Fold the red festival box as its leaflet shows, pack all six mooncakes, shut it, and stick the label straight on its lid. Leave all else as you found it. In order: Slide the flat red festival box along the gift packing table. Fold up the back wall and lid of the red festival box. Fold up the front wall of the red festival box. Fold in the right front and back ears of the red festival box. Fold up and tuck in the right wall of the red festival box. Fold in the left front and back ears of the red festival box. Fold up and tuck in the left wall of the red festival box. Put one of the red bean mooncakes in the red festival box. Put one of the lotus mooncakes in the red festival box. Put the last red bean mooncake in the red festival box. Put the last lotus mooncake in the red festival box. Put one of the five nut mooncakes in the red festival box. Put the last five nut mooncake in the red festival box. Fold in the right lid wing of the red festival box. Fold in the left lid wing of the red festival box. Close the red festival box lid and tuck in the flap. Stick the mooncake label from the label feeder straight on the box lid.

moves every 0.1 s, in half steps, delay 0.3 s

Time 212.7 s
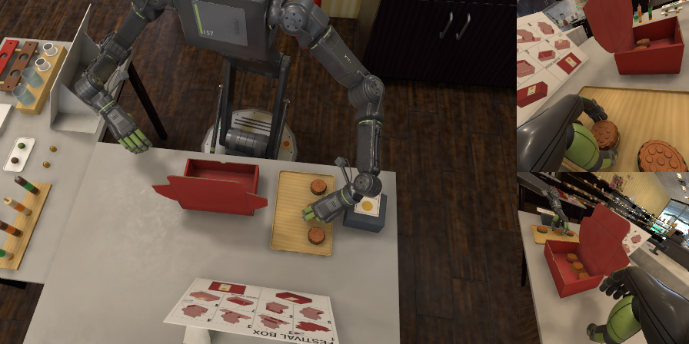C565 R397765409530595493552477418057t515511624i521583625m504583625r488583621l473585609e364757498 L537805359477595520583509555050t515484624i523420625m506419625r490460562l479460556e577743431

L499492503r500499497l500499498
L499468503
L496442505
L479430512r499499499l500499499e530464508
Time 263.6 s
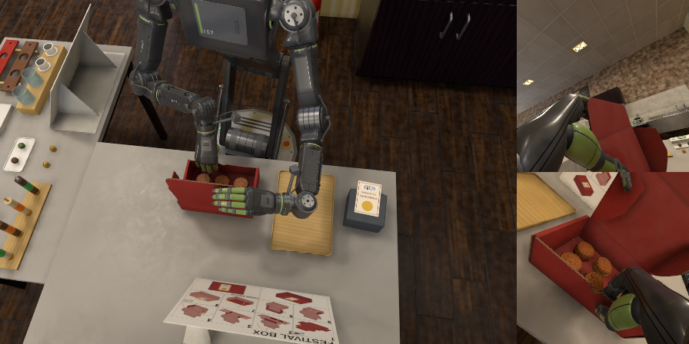C565 R452798398501600498496498400000t516543622i519555625m504554623r488553621l473554609e392765468 L469753351408537515540590520094t521507625i521399625m504398625r488398622l472399604e535757417

L492528521451474492500t485500499
R495530507 L489534520453470491500t482504499i501500501
L488534519456468489500t481506498
L493532520461464493500t482507497i501501501
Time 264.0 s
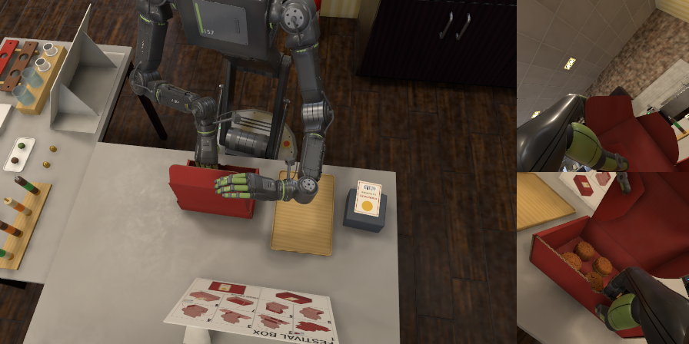C565 R452798398500600498496498400000t516544622i519555625m504554623r488553621l473554609e392766468 L470755356410541486542591495087t525500626i520398625m504398625r488398622l472399604e540764427

L507520524467462503500t486507497
R495532507 L519510528475462512500t490506497
L531500528483464519500t500501500i501500500m500501500r500505500l500503501e485526592
L542492524489472520500t506492502i500502500m500502500l500503502e502514575
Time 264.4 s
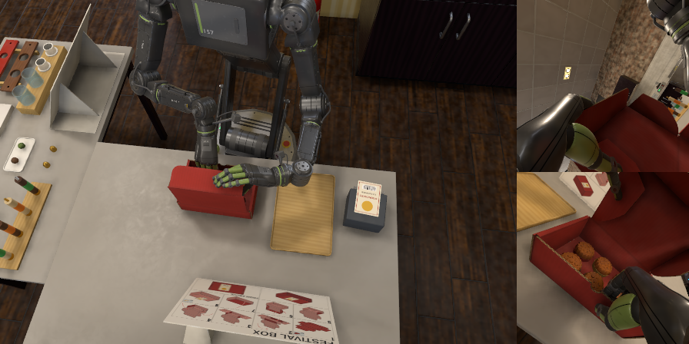C565 R452798398501600498496498400000t516544622i519555625m504554623r488553621l473554609e392766468 L470760360420538454551584481091t512504625i521397625m504398625r488398622l472399604e540772441

L551488516496482516500t507485503i499505501m500504500e511506551
L556486509503490512500t505486503
L559484505505494509500t503507499i500496499m500498500r500496500l500497499
L550486503504496507500i501491497
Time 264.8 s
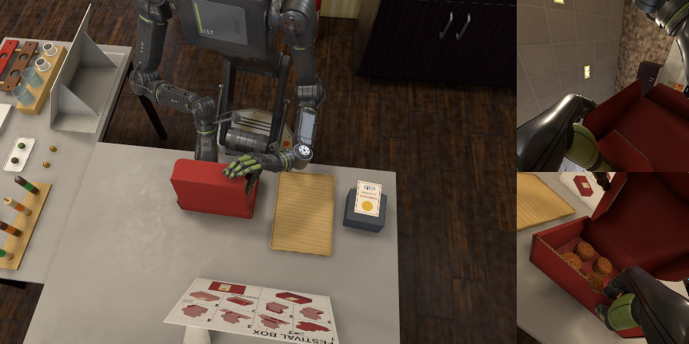C565 R452798398501600498496498400000t516544622i519556625m504554623r488553621l473554609e392766468 L478758365430523433545588483089t511504625i521401626m504400625r488402622l472402605e538777460

L526494501
L506500499501500502500i501495498
Li501495497
Li501494497
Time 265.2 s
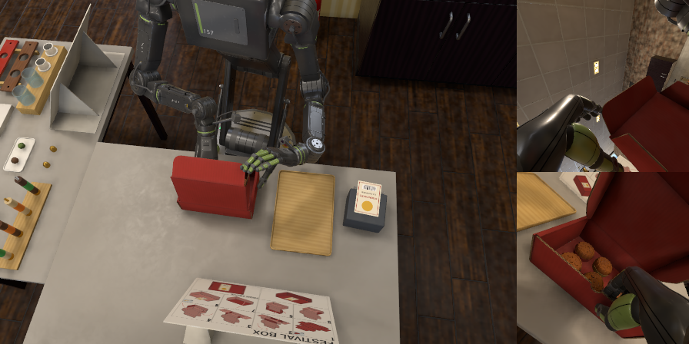C565 R452798398500600498496498400000t516544622i519556625m504554623r488553621l473554609e392766468 L489755367432520430540591487092t515507625i521400626m504399625r488399622l472400605e542777466

Li501495497
Li501494496
L498500497i501493496
hold
hold
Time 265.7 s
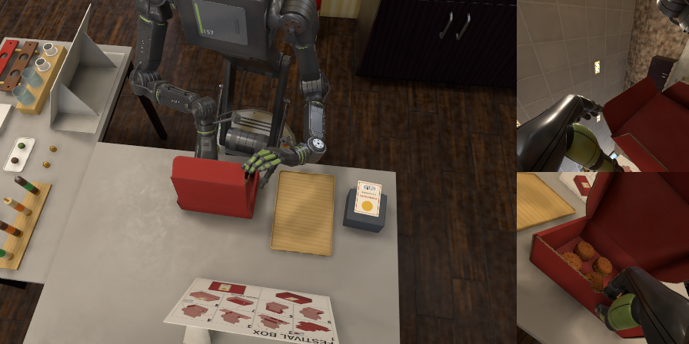C565 R452798398500600498496498400000t516544622i519555625m504554623r488553621l473554609e392766468 L489755366431520430540591487094t515508624i521398625m504399625r488399622l472400605e542777466

Li499505503
Li499507504
hold
hold
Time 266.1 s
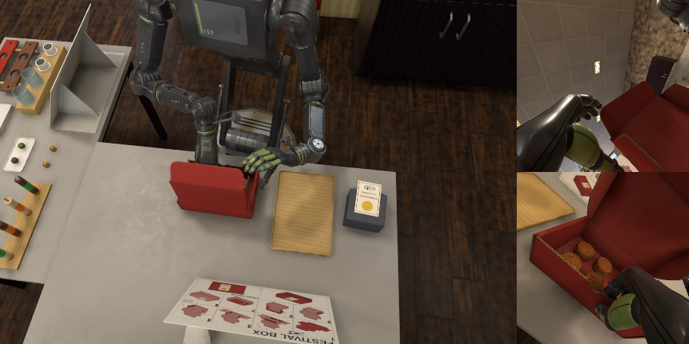C565 R452798398500600498496498400000t516544622i519555625m504554623r488553621l473554609e392766468 L489755366431520430540591487096t515508624i522392622m504399625r488399622l472400605e542777466

L498500497
L497502495i500501500
L498504492
hold
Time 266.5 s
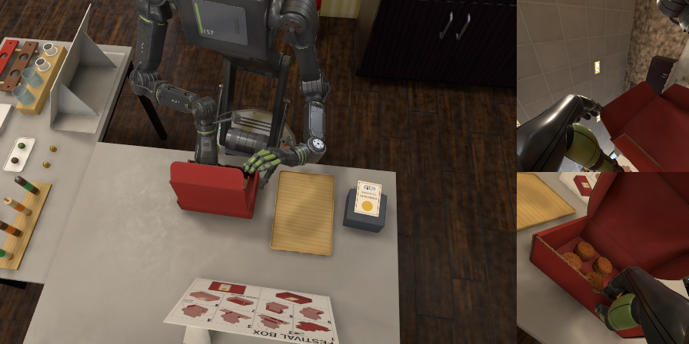C565 R452798398500600498496498400000t516544622i519555625m504554623r488553621l473554609e392766468 L489755366431520430540591487094t515508624i521398625m504399625r488399622l472400605e542777466

hold
hold
Rt502515494i501491497m500497499r500499499 L514504492504502495500t500499500m500501500
Rt500499500i500499500m500499500r500499500 L529508486507504491500l500499500
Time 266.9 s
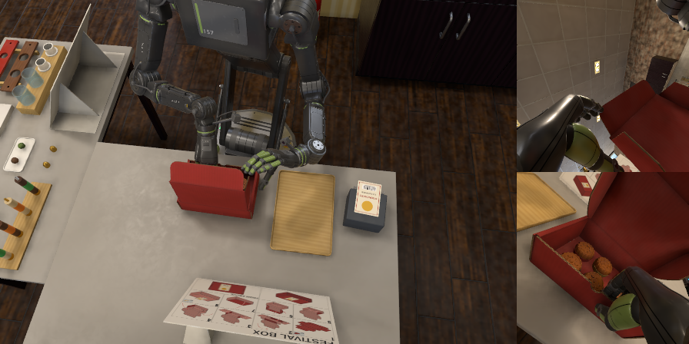C565 R452798398500600498496498400000t516544622i519555625m504554623r488553621l473554609e392766468 L489756365431520430540591487094t515508624i521399626m504399625r488399622l472400605e541777465

Rt500498500i500502500m500502500r500502500l500502500 L535510480508506490500t500495501i500503501m500502500r500501500
Rt499499500i499500500m500500499r500501500l500501500 L533510481510508489500t500499500i500501500m499500500l500501500
Rt499498500i500502500m500502500r500502500l500503500 L524512481512510486500t500495501i500502500m500501500r500501500
R499494505502500499500t500499500i500500499m500501500l500502500 L515516482515510482500t500500499m500502500r500502500l500500501
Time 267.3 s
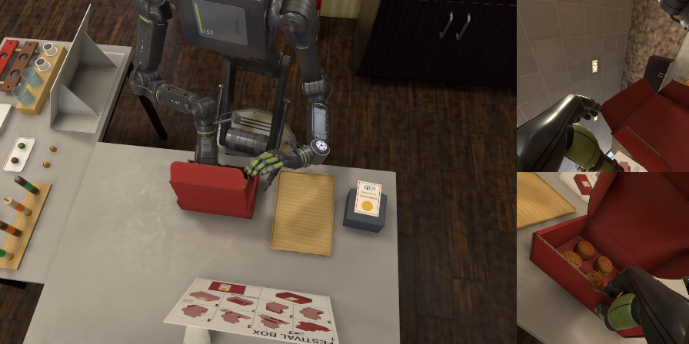C565 R452799398500600499496499400000t517543622i519557625m504555624r488554621l473554609e392766469 L492757364431524432543590489093t515507624i521399625m504399625r488399622l472400605e545776463

R495466503511500498500t499485501i500512499m500511500r500514500l500515500 L510518482515510482500t500495501i500502500
R494434497519498501500t499490502i501509500m500510501r500509500l501507500 L509518481515510482500t500501499m500502500r500502500l500499500
R493420492521498500500t499483501i502514500m500515501r500516500l499515500 L507518477514512480500t500496500i500502500m500502500l500502501
R492418491519500501500t500492501i502504500m500506501r500507500l500508500e509466444 L505518476516512479500t499501499r500502500
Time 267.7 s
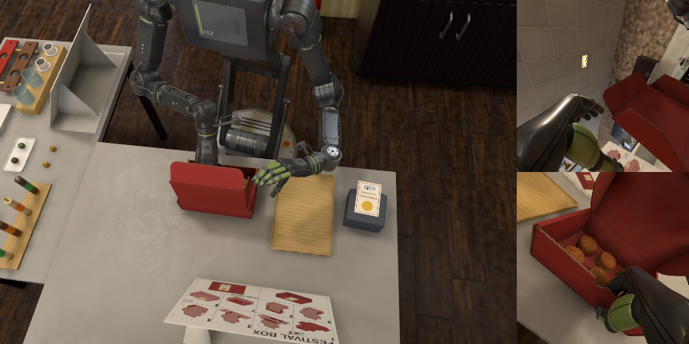C565 R452801399500600501495501400003t516541622i518559625m504558624r488556621l473557609e392766469 L498761359430537439551586494087t515503625i521402626m504401625r488400622l472401605e554772457

R492420482507504500500t500488500i501508500m500509500r500511500l500512500e495454440 L503516477517510481500t500495501i500503500m500503500
R492418475496504500500t500494500i501503500m500504500r500505500l500506499e480440442 L501516478515510482500t500501500i500499500m500501500r500502500l500502501
R496412481489500497500t500493500i500505500m500505500r499505500l500506499e467432448 L496516477514510480500t500496500i500501500m500501500
R501406495484494493500i500503500r499503500e468446465 L491516477516510479500t500501499m500502500r500502500l500502501
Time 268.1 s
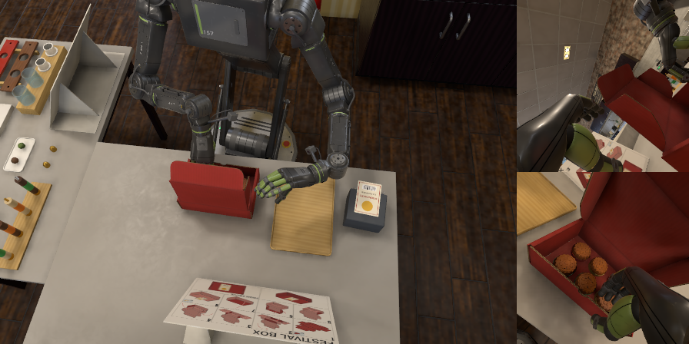C565 R450786398500599515496515401033t515524624i520572625m504572625r488572621l472573610e394761459 L500766355431553451562579498082t515500625i521404626m504403625r488402622l472402606e561766447

R505402501473486486500m500502500r500502500 L489516477516510479500t500494500i500504500m500503500r500502500
R507402500466480481500t500498500i500502500m500502500r500502500l500502500 L488514475514510480500t500501500i500502500r500503500l501502501
R509404495464480482500 L480514474514510480500t500494500m500502500
R506406487466482485500t500498500i500502500m500502500r500502500l500502500 L478514474516508479500t500501500i500502500m500502500r500503500l500502501
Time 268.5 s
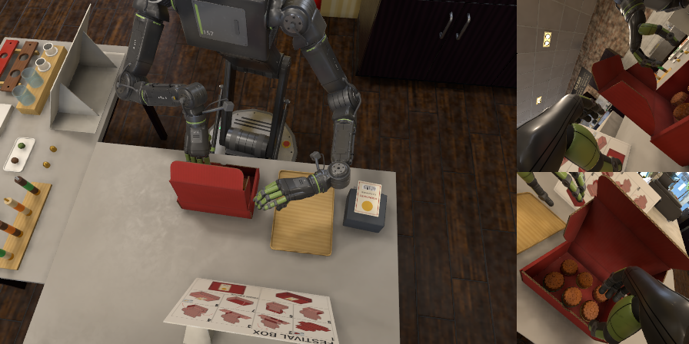C565 R450768393502600508496508400046t515516624i521577625m504578625r487578621l473580609e388748449 L499771350436568463572569502078t515498625i521406626m504405625r488404622l472404607e563759437

R504410472472488491500 L479516475516508479500t500496500i500501500
R503416457479494496500t500497500i500502500m500502500r500502500l500502500 L479516480514508480500t500501500i500502500m500502500r500502500l500502501
R502426441489502504500 L478514483514508480500t500495500i500501500
R500438428496508509500t500497500i500502500m500502500r500502500l500502500e527438447 L479514487514510480500t500501500i500503500m500502500r500502500l500502501
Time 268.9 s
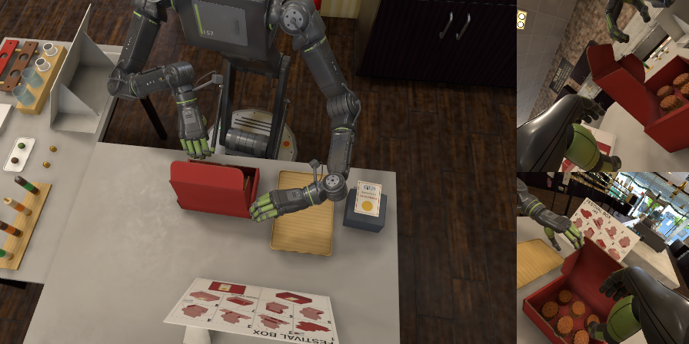C565 R452747391515597483510482402050t515514624i521579625m504580625r487580621l473582609e383745450 L496775344445580476582558503072t515495625i521408626m504408625r488407622l473406607e560753425

R501456418500516512500 L481514491514510480500t500494500i500502500m500502500
R504476412501522513500i500502500m500502500r500502500l500502500 L483514494513508479500t500501500i500502500m500502500r500502500l500502501
R508502412503528512500 L483512498513510479500t500495500m500502500
R510526415503534510500t500499500i500502500m500502500r500502500 L485512502514510480500t500502500i500502500m500502500r500502500l500502500
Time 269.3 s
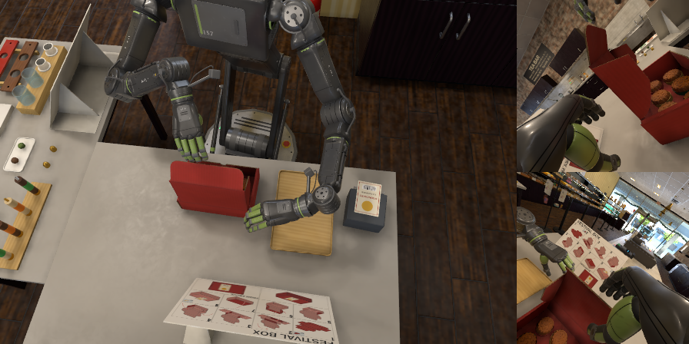C565 R453731377513596474510473404055t515512624i521581625m504582625r487582621l473585609e386735441 L492779340456589489589545503068t515493625i521410626m504410625r488410622l472408608e553747415

R511544431502530508500e554480478 L484514505514510480500t500496500i500501500l500501500
R509552453501524506500e530476485 L485514506513510479500t500502500i500502500m500502500r500502500l500501500
R505548497501514502500e501486495 L484514509513510479500t500495500
R507542540502504499500e481506507 L484514512514510480500t500501500i500502500r500502500l500501500
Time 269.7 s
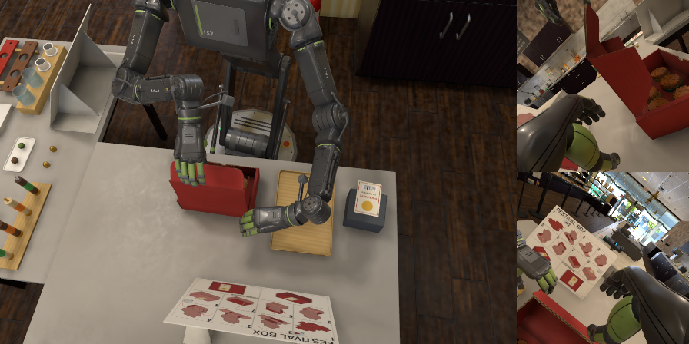C565 R454731358500597476493476403058t515510624i521583625m504584625r487584621l473587609e399726432 L489783340469595502595531500063t515490625i521412626m504413625r488412622l472411609e546742407

R507534563505500497500e481520511 L480516514511510484500t500496500m500501500
R508528569508500498500t501499500e490524511 L476518514508508486500t500502500l500501500
R510530568509500499500e493524511 L472520516506506487500t500498500m500501500
R511532566509500499500t500497500 L468520516507504489500t500503500
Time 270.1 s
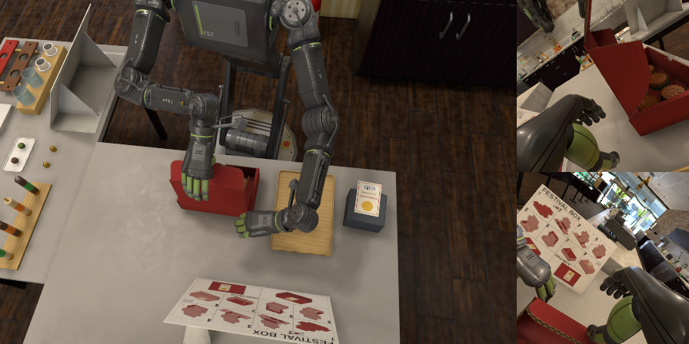C565 R456741355495597478483477404059t514510624i521584625m504584625r487585621l473587609e400723430 L487787341485598514599516495059t515489625i521414626m504414625r488414622l472412609e537736401

R510538564509500499500 L451516519
R508540560t500496500 L433510523
R508546558504500500500 L426506525
R508550553504500500500t500496501 L432506526
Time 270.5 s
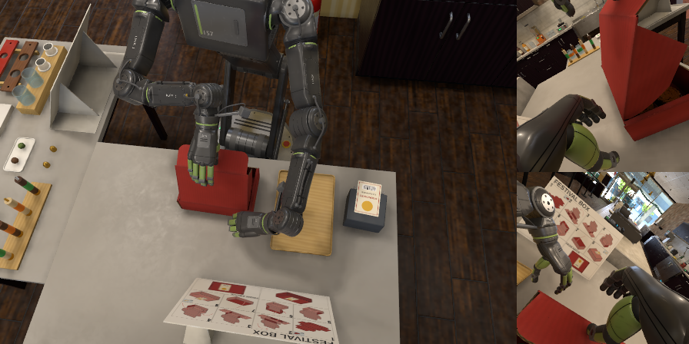C565 R458748370496599484483483403058t515511624i521584625m504584625r487585621l473587609e398729433 L482792344495598521599507491059t515489625i521415626m504415625r488414622l472413609e527733399

R506552550504500500500 L449510528
R506552545t500497500e492528518 L469512525500500500500
R505532527502500499500 L485506518
R501510509t499499500
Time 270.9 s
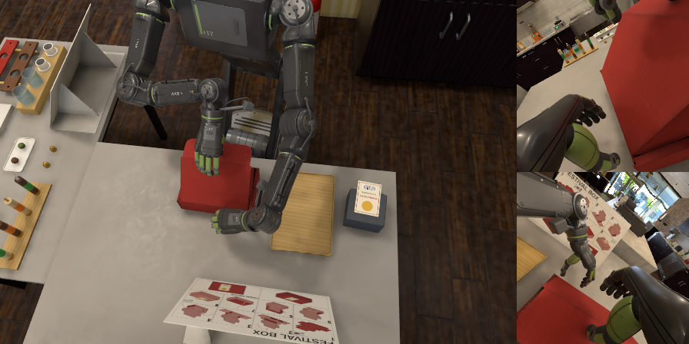C565 R460758382497599487483487402060t515509624i521584625m504584625r487585621l473587609e397736437 L467795349496598522599507491061t515491625i521415626m504415625r488415622l472413609e521736400

hold
hold
Rt499501500
hold
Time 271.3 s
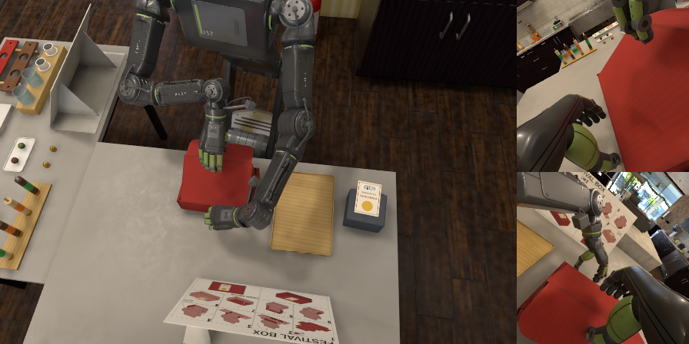C565 R461765388497599489483488402062t515507624i521584625m504584625r487585621l473587609e396740440 L463796352496597522599507491061t515491625i521415626m504415625r488415622l472413609e521739402

Rt499502499 L499496505
L501496509
Rt500502500
Rt500502500
Rt500503500
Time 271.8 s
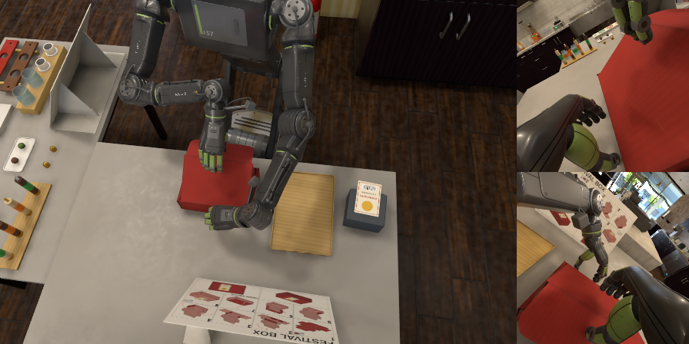C565 R461765387497599489483489402062t515507625i521584625m504584625r487585621l473587609e396740440 L463796352495597522599507491061t515491625i521415626m504415625r488415622l472413609e521739402

hold
hold
R500510504489502502500 L501498509
R502520503480502502500 L501500513
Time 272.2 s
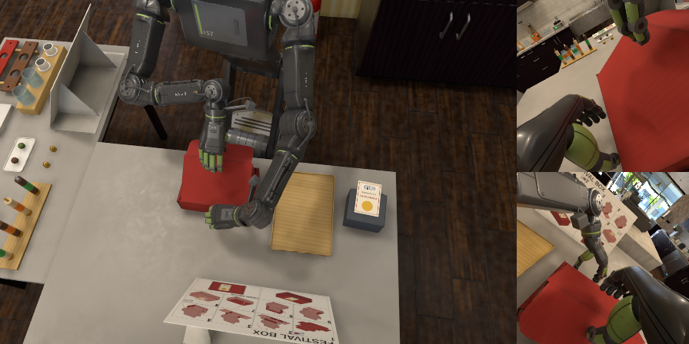C565 R461765387497599489483489402061t515508624i521584625m504584625r487585621l473587609e396740440 L463796353495597522599507491061t515491625i521415626m504415625r488415622l472413609e522740402

R502522499480500502500t500503500 L502500511
R499518491482500501500
R495516484t501504501 Lt500500499
R493518481494500501500
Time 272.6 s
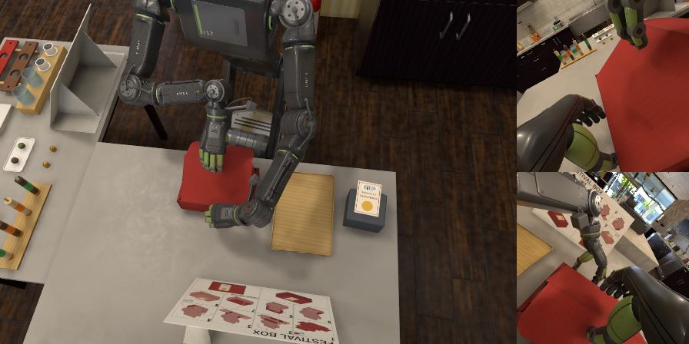C565 R461767387496598482482482403061t514508624i521584625m504584625r487585621l473587609e396742441 L463797354496598522599507491061t515491625i521415626m504415625r488415622l472413609e523741403

R493518481
R495520487t501507500
R497522495496500500500
R500522504493500500500t500501500
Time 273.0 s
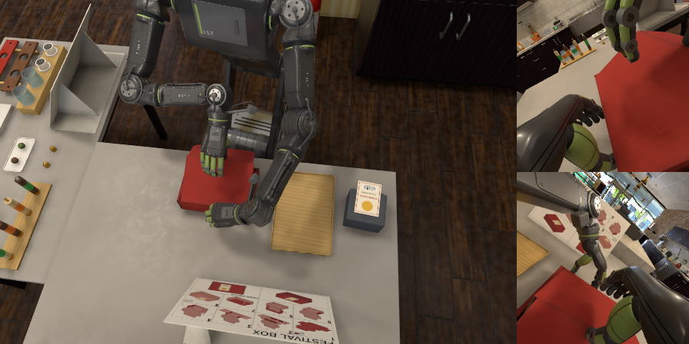C565 R461771384495597475483474405063t515506625i521584625m504584625r487585621l473587609e395743442 L463797354495598522599507491061t514491624i521415626m504415625r488415622l472413609e523741403

R500512507
R500504504t499498500
Rt499497500
Rt499496500 Lt501500501
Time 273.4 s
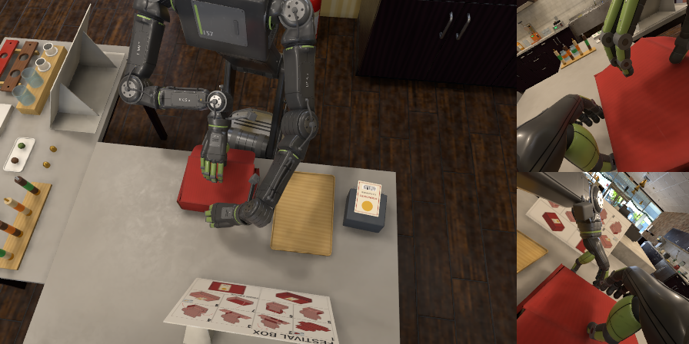C565 R461775382495596472483472406056t516513625i521584625m504584625r487585621l473587609e395745444 L463797354495597522599507491061t514491624i521415626m504415625r488415622l472413609e524741403

R499498503t499492500i500504501m500504501r500504500l500504500
R500494512504500500500t499491499
R502492520511500498500t500489499i500504500m500504500r500504500l500503499
R504496523512500500500t500489499i500504500m500504500r500504500l500503499
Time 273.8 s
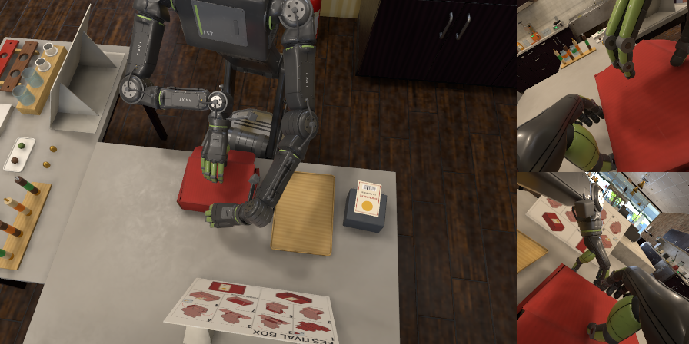C565 R461776382495596471483471406057t515512625i521585625m504585625r487585621l473587609e395746444 L464797354495597522599507491061t514491624i521415626m504415625r488415622l472413609e524741403

R504502523511500498500t500488500i500505500m500505500r500506500l500505498e502496496 Lt502500500
R501506522508500498500t500491500i500505500m500505500l499506498
R499510519506500499500t501492499i500505500m500505500r500505500l499505498
R502514520m500504500
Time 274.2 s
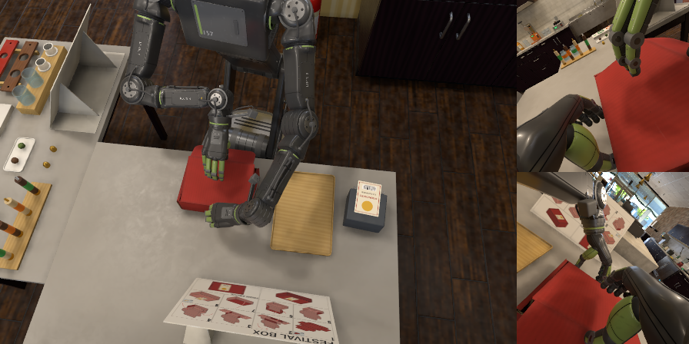C565 R462776386496597478483478404076t515500624i521591626m504590625r487591621l473591608e395746444 L463797354495597522599507491061t514491625i521415626m504415625r488415622l472413609e524741403

R503516521t501496500i500504500m500504500r500504500l500503499
R503516521498500501500t500498500 Lt501501499
R501514518496500500500t500501501
R500508512t500503501
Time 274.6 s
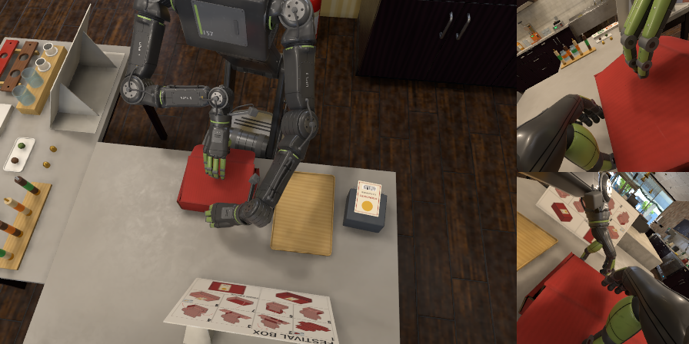C565 R462779390496598482482482403091t515491623i521597626m504596626r487597621l472597606e395747444 L463797354495597522599507491061t515491625i521415626m504415625r488415622l472413609e524741403

R499502505t500504501
Rt500504500
R499498503t500504500
Rt500504500 Lt502500501
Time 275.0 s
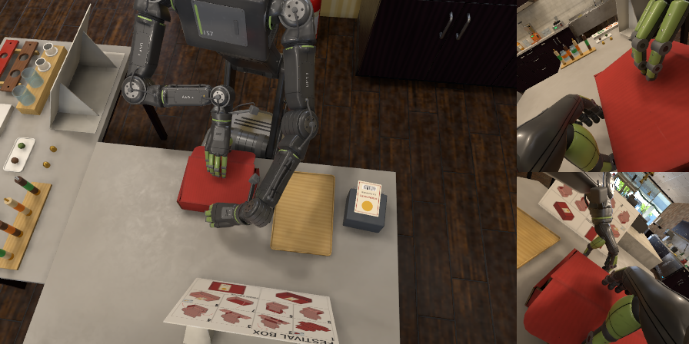C565 R463781393496598480482480404093t515490624i521599626m504598626r487599621l473598606e395749446 L463797354495597522599507491061t515491624i521415626m504415625r488415622l472413609e524741403

Rt500504500
R499498498498500501500t500504500
R497496495494500501500
R497494490492500502500t499503501
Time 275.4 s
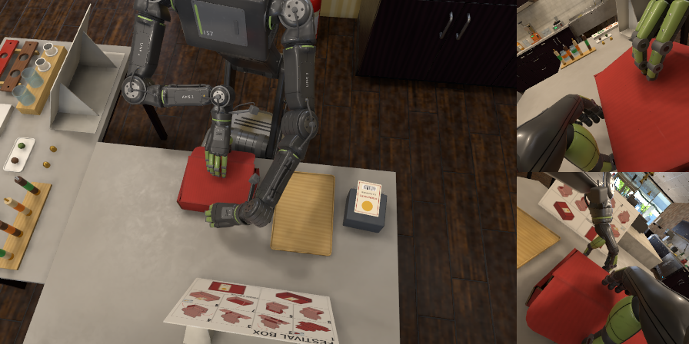C565 R463781393496598480482480404091t515493624i521599626m504598626r487599621l473598606e395749446 L463797354495597522599507491061t515491624i521415626m504415625r488415622l472413609e524741403

R495494487496500500500
R496492486502500499500
R495490487504500500500
R497490488504500500500t500505501
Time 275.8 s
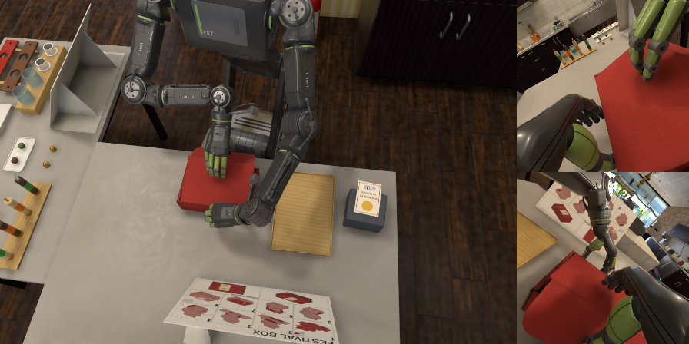C565 R462781391495597477483477404090t515493624i521599626m504598625r487599621l473598606e395748446 L463797354495597522599507491061t515491625i521415626m504415625r488415622l472413609e523741403

hold
hold
R499504510503500498500t501503502i500502500m500503500r500503500l499503498
R499510519507500496500t501499501i500505499m500506500r500506500l499506497
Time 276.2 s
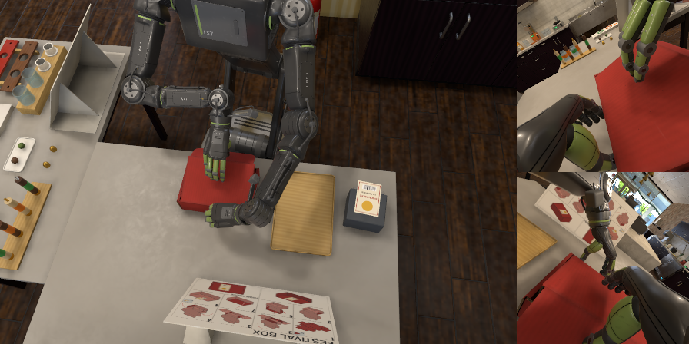C565 R462779388496598481483480404090t514494624i521599626m504598625r487599621l473598606e395747445 L463797354495597522599507490061t515491625i521415626m504415625r488415622l472413609e523741403

R501512525507500496500t501495499i500506499m500507500r500506500l499507497 Lt502500499
R505510527t501494498r500505500
R506504529498500501500t500494498e499504503
R506500529494500501500t500495499
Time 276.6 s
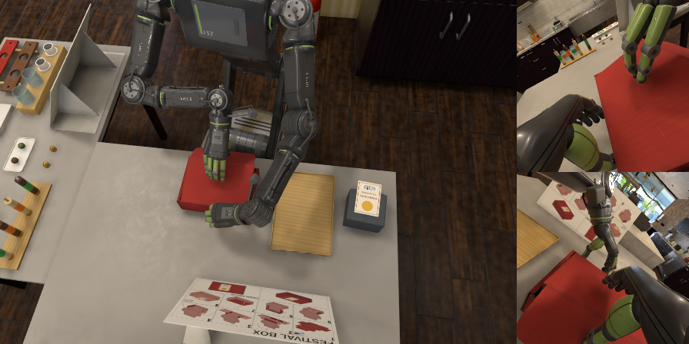C565 R462781391498599484482484403093t515494625i521603625m504603626r487603621l472600604e395748445 L463797354495597522599507491061t515491625i521415626m504415625r488415622l472413609e523741403

R503498528485500502500l500502499
R504500526479500503500
R501500518484500505500t500501500i500502499 Lt501500501
hold
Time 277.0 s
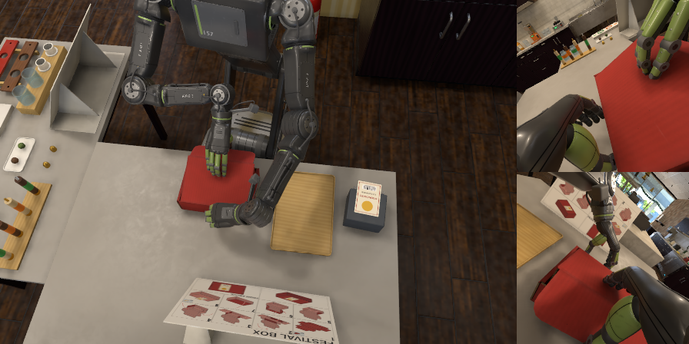C565 R463782396497598481482481403096t515486623i521604625m504606625r487607621l472603603e395750447 L464797354495597522599507491061t516491624i521415626m504415625r488415622l472413609e524741403

Ri500502499m501500500 Lt500500501
Rt500501501i500503499
Ri500504499
R498498492499500498500
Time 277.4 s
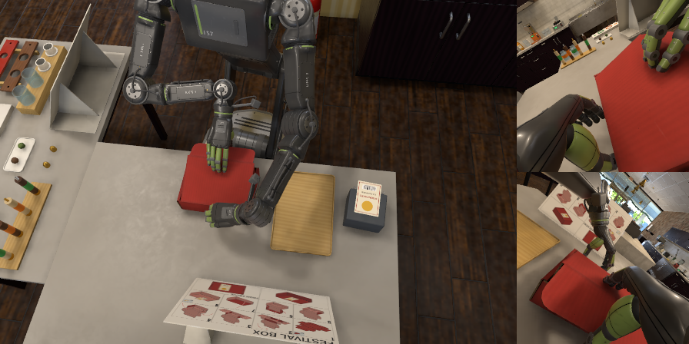C565 R463782398495596472483472406096t515487622i521604625m504607625r487607621l472604602e395751448 L464797354495597522599507491061t516491625i521415626m504415625r488415622l472413609e524741403

R496498481497500499500i500501500m500499500
R494498478496500500500i500499500
R493498476m499499500
R492498475e497488490
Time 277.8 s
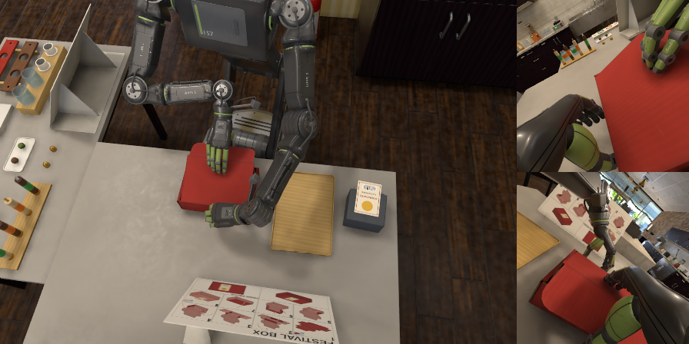C565 R463782397496596472483472406096t515488623i521607624m504607625r487607621l472604602e395751448 L463797354495597522599507491061t515491625i521415626m504415625r488415622l472413609e524741403

R492498475t500504501 Le500492496
R494500474504500500500t500506502 Lt501496500i500501500m500501500
R493500472506500499500t500508503i500503499 Lt502489499i500505499m500503499
R493504472511500498500t500509503 Lt502482498i500509499m500505499
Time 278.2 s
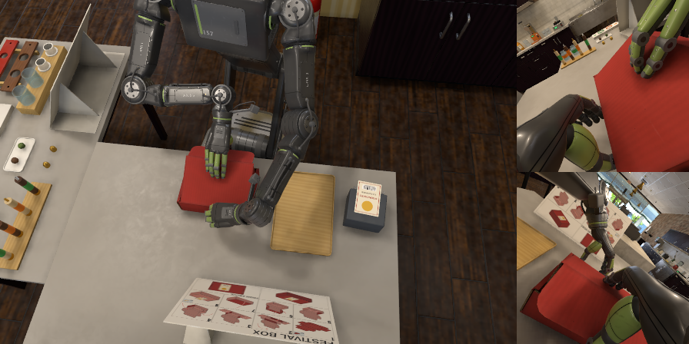C565 R462781392495595470483470406096t515483621i521604625m504606625r487607621l472604602e394750447 L463797354495598522599507491061t514491625i520415626m504415625r488415622l472413609e523741403

R491504473515500498500t500511504i501501500m500498501r500499500 Lt502486499m500503500
R493504472517500497500t500512504 Lt502497500i501503500
R493506472521502497500i500496501m501496501l500496502 Lt501505501i501499501m500498501
R492506475527500495500t500510503i499493502m501494501r500497501 Lt501508500i501498500
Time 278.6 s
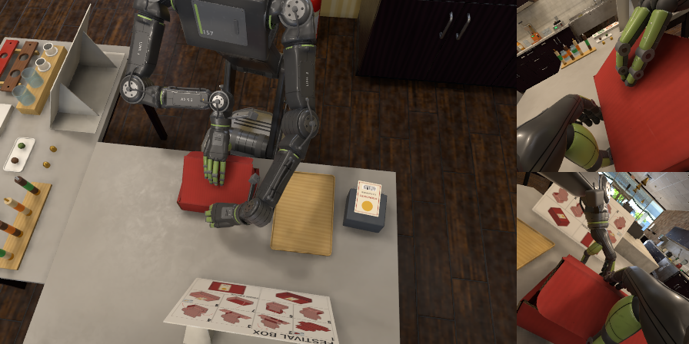C565 R462781386496597475483474405096t515484621i521607624m504608624r487607621l472604602e394747446 L463796354495598522599507491045t514479624i520420625m504419624r488415622l472413609e524740402

R492504479529500494500 Lt501508500i501497500m500498500
R495504487523500496500t500506502m500496501 Lt501507501
Lt501505501m500499500
Lt501504500i501497500
